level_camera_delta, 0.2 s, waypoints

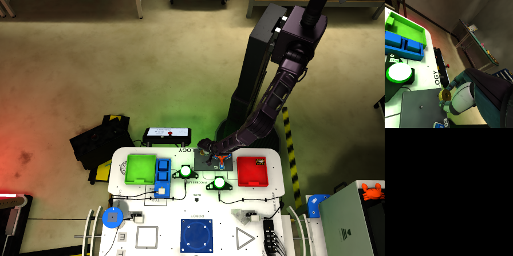R 60 1417 590, 0 100 0, -72 0 70, 13, tips 13 22 104, 13 56 106, 6 38 53, -8 36 47, -18 35 43. Base. Camera 1523, 0 89 46, 100 0 0

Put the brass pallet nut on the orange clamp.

R533490498502491501487t502512496i501487497m500500500r500499501l500500500 B500500500
